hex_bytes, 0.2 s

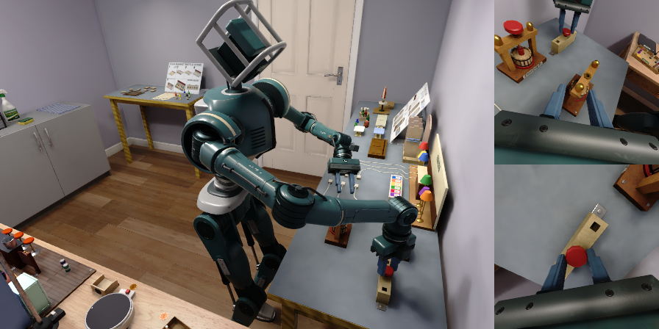R 369 705 621, 0 100 0, 93 0 37, 35. L 327 629 923, -10 57 -82, -99 -9 5, 36. Base. Camera 777, -3 48 88, 100 6 0

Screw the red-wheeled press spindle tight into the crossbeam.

800800800800800800FF07997CC7D56E893F8C8AB8800800800
